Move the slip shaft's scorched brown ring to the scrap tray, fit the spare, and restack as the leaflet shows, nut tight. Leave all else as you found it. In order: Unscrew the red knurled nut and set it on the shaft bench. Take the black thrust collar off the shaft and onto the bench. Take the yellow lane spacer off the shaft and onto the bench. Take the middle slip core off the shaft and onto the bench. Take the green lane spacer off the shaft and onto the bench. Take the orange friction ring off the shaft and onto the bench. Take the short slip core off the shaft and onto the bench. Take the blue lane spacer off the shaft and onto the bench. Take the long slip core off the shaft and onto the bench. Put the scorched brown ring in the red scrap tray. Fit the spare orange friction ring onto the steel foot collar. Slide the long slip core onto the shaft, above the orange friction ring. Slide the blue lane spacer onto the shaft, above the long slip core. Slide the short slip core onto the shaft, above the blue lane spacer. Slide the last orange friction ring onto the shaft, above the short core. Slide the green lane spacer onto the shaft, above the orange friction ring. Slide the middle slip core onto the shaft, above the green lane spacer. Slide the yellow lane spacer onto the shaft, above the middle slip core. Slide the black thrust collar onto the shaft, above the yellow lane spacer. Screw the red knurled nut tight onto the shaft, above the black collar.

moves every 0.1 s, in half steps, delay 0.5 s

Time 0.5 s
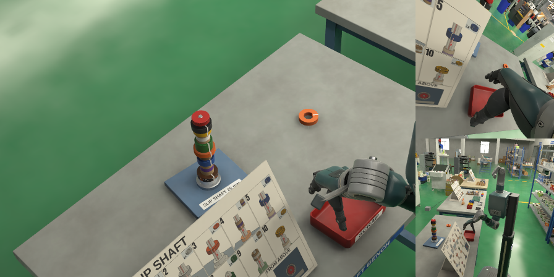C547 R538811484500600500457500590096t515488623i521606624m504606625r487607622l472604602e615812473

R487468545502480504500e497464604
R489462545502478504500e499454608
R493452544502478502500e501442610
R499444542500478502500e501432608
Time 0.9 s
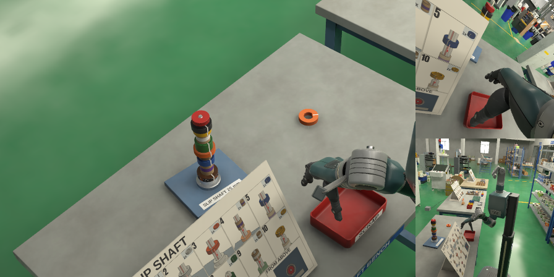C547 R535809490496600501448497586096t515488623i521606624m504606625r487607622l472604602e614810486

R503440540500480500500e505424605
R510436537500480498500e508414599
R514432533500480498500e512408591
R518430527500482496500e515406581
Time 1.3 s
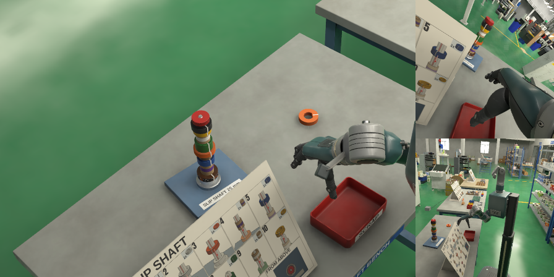C547 R532802500493600501436495577096t515488623i521606624m504606625r487607622l472604602e613803508

R523430519500486496500e516404569
R525432514500488496500e520406559
R526438508500488494500e521410549
R526442504498490494500e520418539
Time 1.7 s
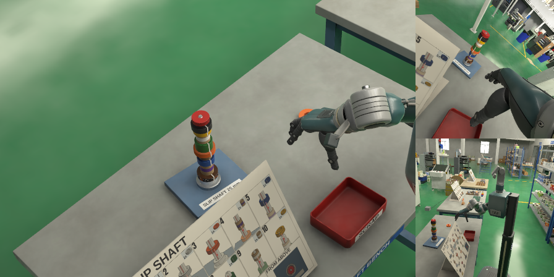C547 R532789509493600501425494566096t515488623i521606624m504606625r487607622l472604602e614787530

R524448502498492494500e518430529
R522456499500494496500e521440523
R518466495500496496500e517450517
R514476495500496498500e515464511
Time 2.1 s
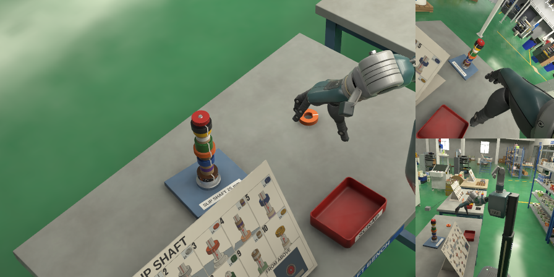C547 R537775514495600501418496557096t515488623i521606624m504606625r487607622l472604602e617767545

R508484497e510478505
R504492496
R500496498500500498500
R498500498
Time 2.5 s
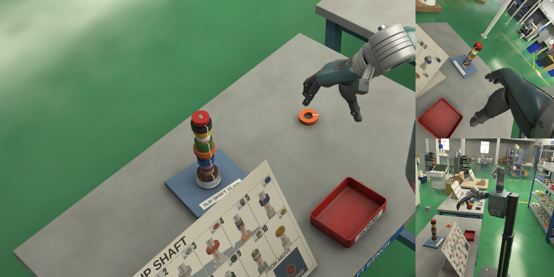C547 R543763515499600500414499552096t515488623i521606624m504606625r487607622l472604602e620751552

hold
hold
hold
R498500496
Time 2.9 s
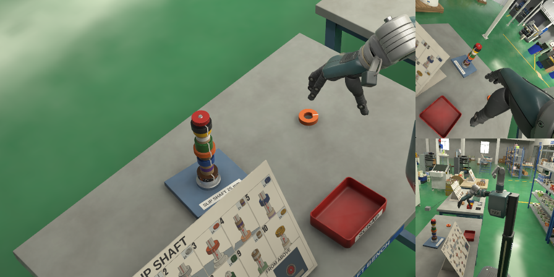C547 R545760515499600500413499550096t515488623i521606624m504606625r487607622l472604602e622745554

R498500494
R498500494
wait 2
B500500501
B503499508
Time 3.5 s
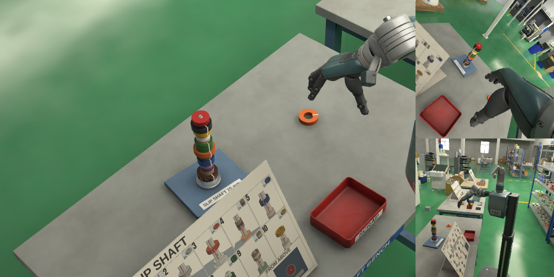C547 R545760515500600500413500550096t515488623i521606624m504606625r487607622l472604602e622745553

B507496520
B512494534
B516492546
R498500498 B520491557
B523489566
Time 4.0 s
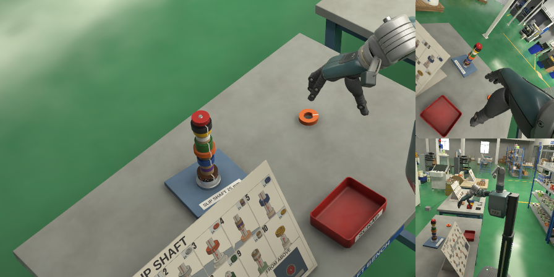C547 R545760514500600500413500550096t515488623i521606624m504606625r487607622l472604602e622745553

B525489572
B527488576
B527488577
B527488576
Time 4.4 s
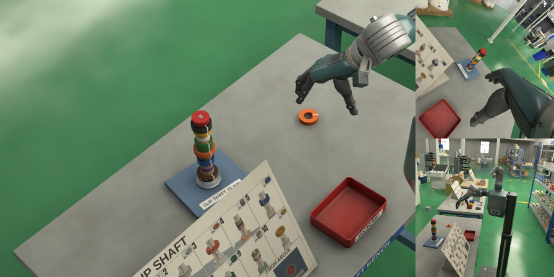C547 R537760514500600500408500540096t515488623i521606624m504606625r487607622l472604602e612745559

B525489572
B523490567
B520491559
B517492549
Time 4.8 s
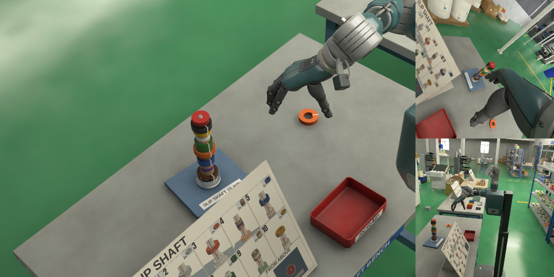C547 R522760509500600500402500520096t515488623i521606624m504606625r487607622l472604602e586745570

B513494537
B508496524
hold
hold
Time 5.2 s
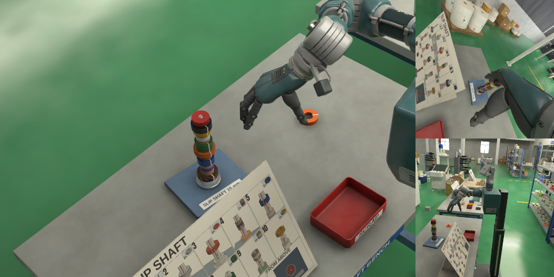C547 R509760502500600500400500499096t515488623i521606624m504606625r487607622l472604602e558745574

hold
hold
hold
hold
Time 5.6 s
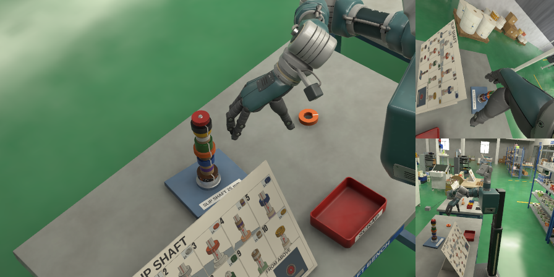C547 R503760498500600500401500489096t515488623i521606624m504606625r487607622l472604602e542745574

Rr500499500
Ri501500500m501500500r500482501l500495503
Ri502500500r501452490l503467506
Ri502500500m502500500r502439461l507440489
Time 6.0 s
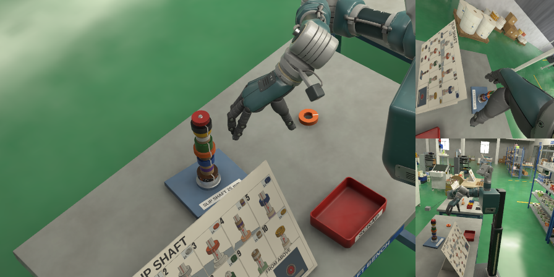C547 R504760498500600500401500489096t515488623i521606624m504606625r487607622l472604602e542745575

Rr502459450l507445459
Rr501485464l502473455
Rr501498482l501496474
Rl500500493
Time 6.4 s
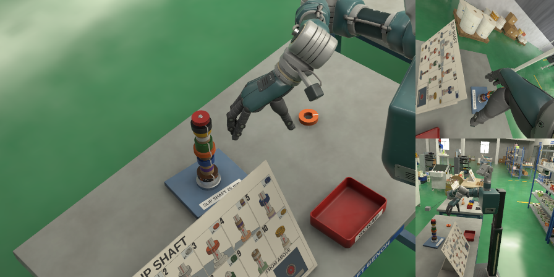C547 R504760498500600500401500489096t515488623i522605624m505606625r488593623l472600605e542745575

Rt500502501i500495501m500498500r500500495l501500496
R496500504500510500500t500507501i500489501m500492500e503484508
R489502511500522500500t500511501i500486501m500488500e503466510
R483504517500530500500t500513501i501488500m500488500e503452512
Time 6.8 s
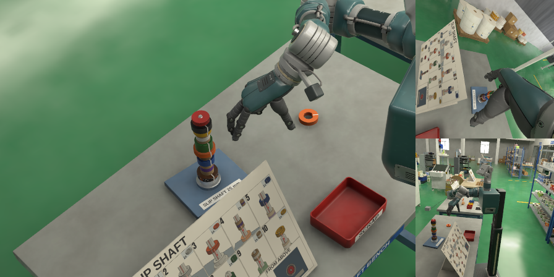C547 R504760498500600500401500489096t515488623i523606624m506606625r490541574l479538570e542745575

R479506521502536500500t500512500i501489500m500488500e501440510
R479504523502540500500t500511500i500496500m500489500e501434510
R479504523500540500500t500505500i500497500m500495500
R477504523500538500500t500502500e500440498
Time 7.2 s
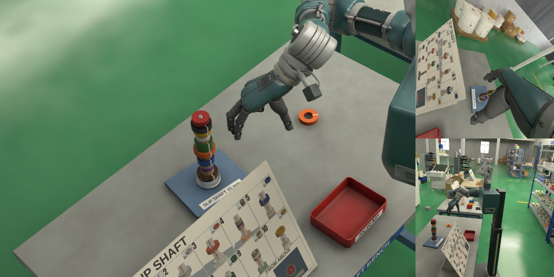C547 R503760499500600500400500494091t515493624i523596626m506601625r490540566l479539560e542744575

R477504523502538500500t500511499i500493499m500496499r500500499l500501498e502420498
R478502525502540500500t499500500i499500500m500499500r500500501l500501500e501426492
R479506523500540500500t500499500i500501500m500499500r500500501e499446490
R476504525500538500500e497454486
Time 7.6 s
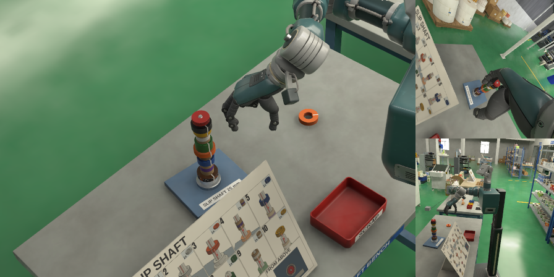C547 R498761504500600500402500521063t515508624i524585626m506585625r490540566l479539560e542732577

R479504523502538500500e495456484
R479504523502540500500e491464479
R479504523502540502500e491464477
R477504523502538500500e491468477
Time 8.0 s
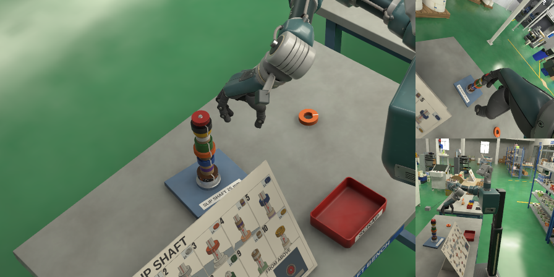C547 R493762509500600500412500548056t515512624i523582625m506583625r490540566l479539559e542719576

R479504523500538500500e492466475
R479504523500540500500e489478477
R479504523502540500500e485494479
R477506523502538500500e485500481
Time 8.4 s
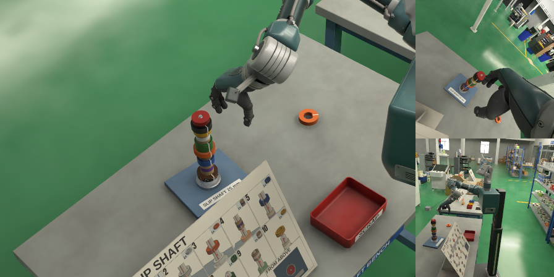C547 R488763515500600500429500571058t515510624i524583625m506583625r490540566l479540560e541709572

R477504523502538500500e488486475
R479504523500538500500e488488475
R479504523500538502500e485502481
R479504523502538502500e483508481
